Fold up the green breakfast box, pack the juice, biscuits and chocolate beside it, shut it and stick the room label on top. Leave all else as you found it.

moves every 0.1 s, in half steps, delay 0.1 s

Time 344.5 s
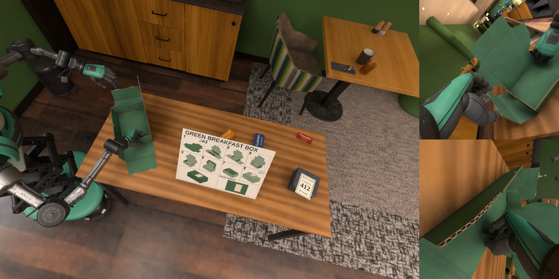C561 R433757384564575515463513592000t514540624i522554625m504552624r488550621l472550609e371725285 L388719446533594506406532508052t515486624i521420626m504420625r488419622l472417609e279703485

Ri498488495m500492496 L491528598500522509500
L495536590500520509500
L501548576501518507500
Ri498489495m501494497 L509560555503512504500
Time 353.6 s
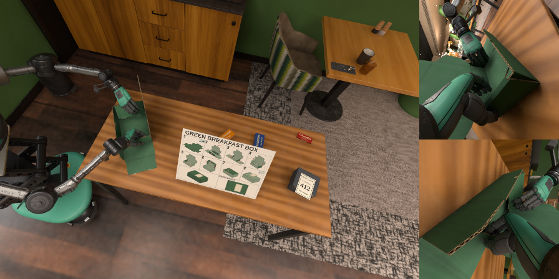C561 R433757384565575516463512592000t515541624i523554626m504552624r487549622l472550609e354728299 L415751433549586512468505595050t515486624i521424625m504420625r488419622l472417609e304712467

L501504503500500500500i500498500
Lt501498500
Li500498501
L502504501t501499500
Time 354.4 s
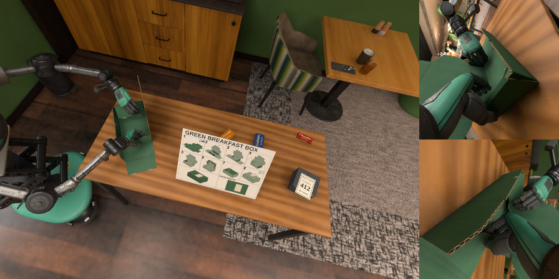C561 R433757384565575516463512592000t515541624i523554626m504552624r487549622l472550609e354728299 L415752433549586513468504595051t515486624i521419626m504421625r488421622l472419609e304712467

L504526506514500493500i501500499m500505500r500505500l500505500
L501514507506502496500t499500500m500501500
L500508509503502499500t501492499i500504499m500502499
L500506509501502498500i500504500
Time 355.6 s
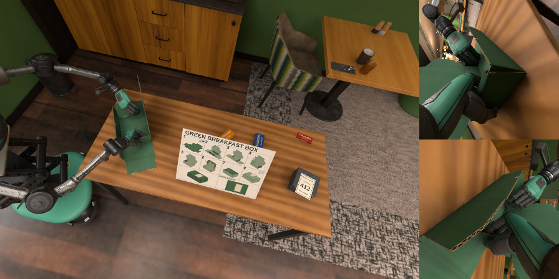C561 R433757384564575516463512592000t514541624i523554626m504552624r486550622l472550609e353728299 L415756436556581518473497596042t515478624i520418625m504424625r488427622l472425609e302713468

L498506513503502499500
L498506514503502499500
L498506514501502498500t500499500
L498506514500502500500
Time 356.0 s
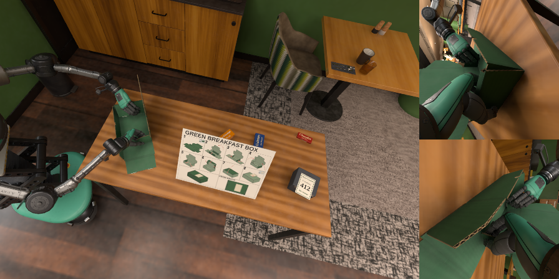C561 R432757384565575516463512592000t514541624i523554626m504552624r486550622l472550609e353728299 L415756437558579518475496597040t515477623i520419625m504425625r488427622l472425609e302714468

Rr502493497 L498506513502502501500
L500506513503502499500t501497500i501506500m501503499
hold
hold
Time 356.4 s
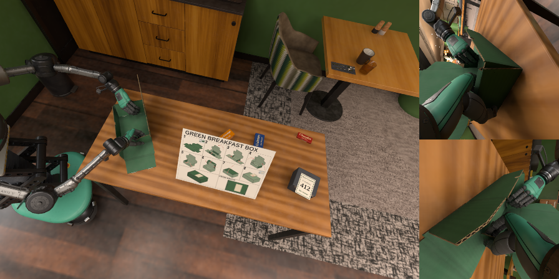C561 R432757384565575516463512592000t514541624i523554626m504553624r486551622l472550609e353728299 L415757438559579517477497597039t515475623i520418625m504424625r488427622l472425609e301714468

Lt500499500
Li500508499m500504499
Lt500497499
Li500509499
Lt500495499m500505499
Li501510500
Lt501494499
Lt501490498i500514499m501509499r500501500l500501500
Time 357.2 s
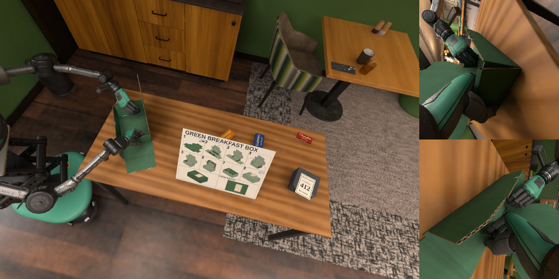C561 R432757385565575516463512592000t514541624i523554626m504553624r486551622l472550609e353728299 L415757438559579517477496597037t515473623i520418625m504424625r488427622l472425609e301714469

Rt503520491i498491496m500494497r502494497 Lt501489497i500515498r500504500l500503500
Rt501507498i499497499m500498499r501498499 Lt501488497i500515498m501509498l500504500
Rt500499500i500501500m500501500r500501500l500501500 Lt501487497m500509498
Rt500499500i501501500l500502500 Lt501486496i500515498l500501500
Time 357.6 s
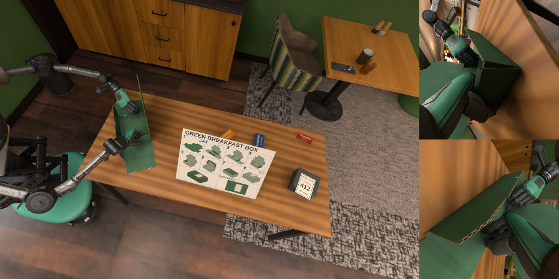C561 R432757384564575516463512592000t514540624i522555626m503553624r487551622l472550609e353728299 L415757438559579517477496597035t515473623i520420625m504426626r488430622l473427609e301714469

Rt500499500i501502500m500502500r500502500l500503500 Lt502485496
Rt501499500i501502500m500502500r500502500l500503500 Lt502483495i500516497m501509497
Rt501495500i501507500m500506500r500505500l500505500
R502510496t501492500i500509500m500508501r500511500l500511500 Lt502480494i500518497m501512497r499502500l500502500
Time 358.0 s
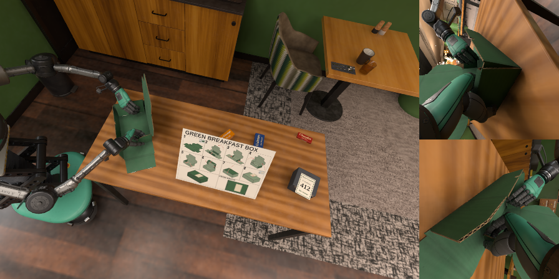C561 R433757384564575516463512592003t514538624i523557626m504556624r487554622l472554609e354728299 L415757438559579517477496597034t515472623i520421625m504426625r488430622l473429609e301714469

Rt501494500i500509500 Lt502479493i500518497
Ri499509500r501506499l500507500 Lt503477493i500519497m500512497
Rt500499500i499508501l500504500 Lt503476492i500519497m500512497l500501500
Lt503474491r500501500l500501500
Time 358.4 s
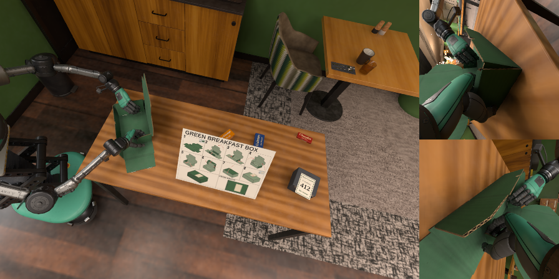C561 R433757384564575515463512592016t515531624i521562624m504563625r487564622l472564609e353728299 L415757439559579517477496597033t515473623i521423625m504428626r487432622l473430609e301714469

Ri500506502 Lt504473490i500519496
hold
hold
R497494501503514493500
R493480501507526486500i501505502
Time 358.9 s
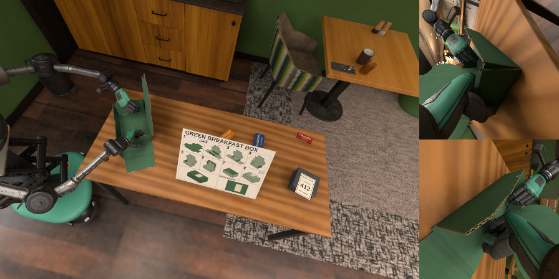C561 R433757383565575515465513593018t515531624i520564625m504563625r488564621l472566609e353728298 L415757439559579517477496597032t515473623i521423625m504429626r487433622l473431609e301714469

R486462502510522494500
R479450497510512507500i500497500
R474444490510510520500i500495499
R469438485511512528500
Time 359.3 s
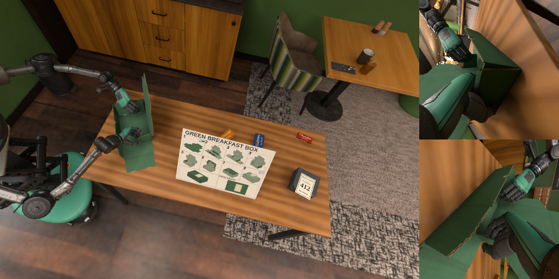C561 R429749383566574510478506597019t515531624i521567626m504563625r488564621l472566609e351729294 L415757439559579517477496597032t515472623i521423625m504429626r487433622l473431609e301714469

R463436480515520534500
R459438474518530537500i500499500
R457442469519536540500
R457450469520538538500
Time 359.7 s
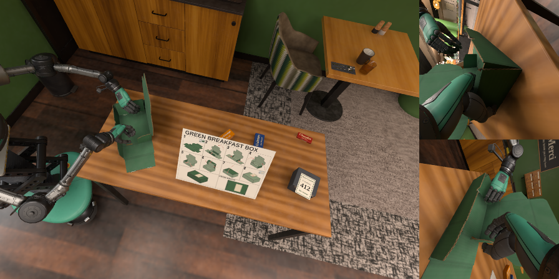C561 R420736378548587510496491600018t515531624i521564626m504563625r488564621l472566609e352727290 L415757439559579517477496597032t515472623i521423625m504429626r487433622l473431609e301714469

R460470477520540532500
R463492485517544524500
R465502485517546521500
R467502486517546521500
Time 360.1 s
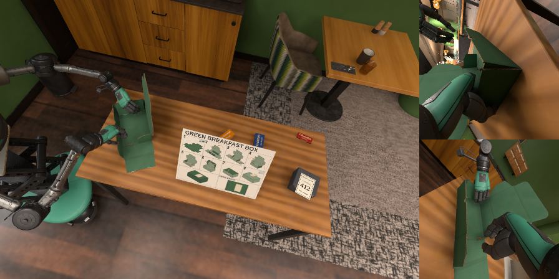C561 R410731373531595511529479593017t515531624i521563626m504563625r488564621l472566609e348728284 L415757439559579517477496597032t515472623i521423625m504429626r487433622l473431609e301714469

R465502485517546521500
R465504485515548520500
R463506485515548520500
R464506483517546521500
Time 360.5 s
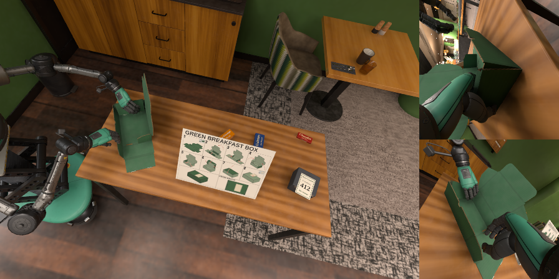C561 R402732370520597514563476574017t515531624i521563626m504563625r488564621l472566609e343732280 L415757439559579517477496597032t515472623i521423625m504429626r487433622l473431609e301714469

R462512482517546521500
R464520483515546520500
R467540486512538517500
R477560489509528513500 Lt505473490m501512496
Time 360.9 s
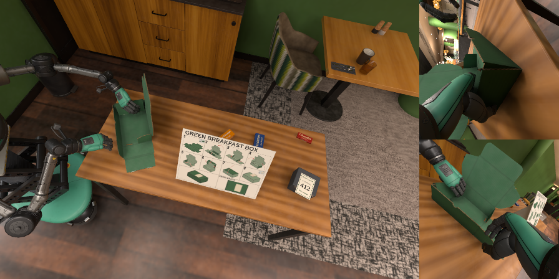C561 R394735366511597521587480546017t515531624i521563626m504563625r488564621l472566609e337737278 L415757439559579517477496597032t515472623i521423625m504429626r487433622l473431609e301714469

R487574494504516506500
R495572497
R498546499
hold
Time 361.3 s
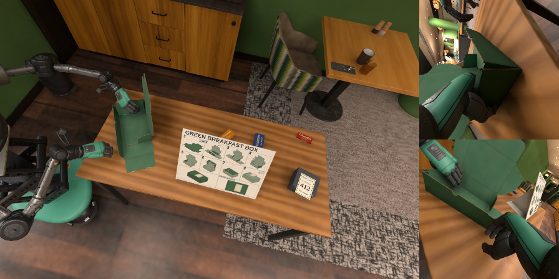C561 R391750365509597522592483536017t515531624i521563626m504563625r488564621l472566609e329742276 L415757439559579517477496597031t515472623i521424625m504429626r487433622l473431609e301714469

hold
hold
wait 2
R497498501
R497496501
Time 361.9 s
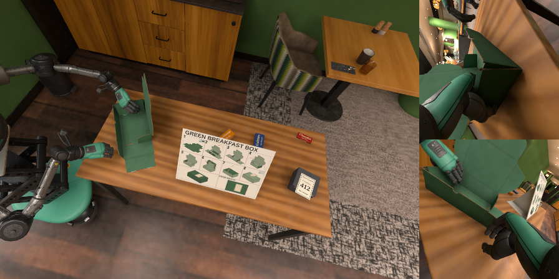C561 R391751365510597522592483536017t515531624i521563626m504563625r488564621l472566609e328742275 L415757439559579517477496597031t515472623i521424625m504429626r487433622l473431609e301714469

hold
hold
R528500493
R553500487501500503500
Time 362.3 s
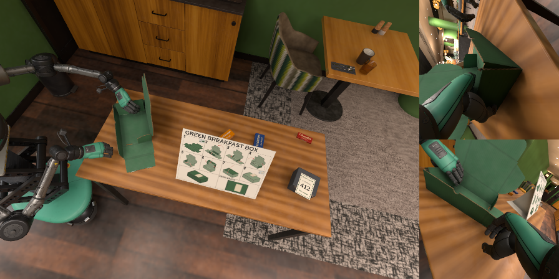C561 R391750365510597522592483536017t515531624i521563626m504563625r488564621l472566609e328742275 L415757439559579517477496597031t515472623i521424625m504429626r487433622l473431609e301714469

R563500488
R563500493503500504500
R564500500505500504500
R565502509504500506500
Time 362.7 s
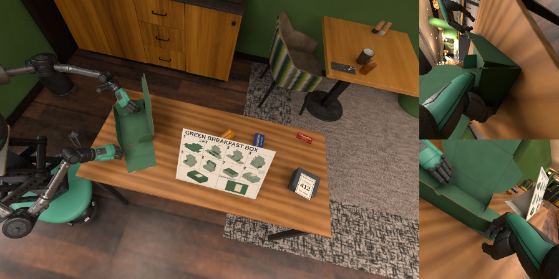C561 R405750363507597524592485536017t515531624i521563626m504562625r488564621l472566609e332741278 L415757439559579517477496597031t516472623i521424625m504429626r487433622l473431609e301714469

R560502522506500507500m501501500
R555500533506500507500
R546502542505498509500
R539502549506498510500
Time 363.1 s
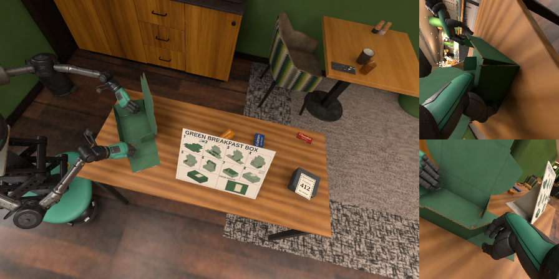C561 R417750368501596527593489536017t515531624i521562625m504563625r488564621l472566609e340739286 L415757439559579518476496597030t517472623i521424625m504430626r487433622l473431609e301714469

R525502554506498510500m499500500
R512502559506498510500
R498502561508498511500i500502500 Lt502475491i499519496
R483502558508498511500
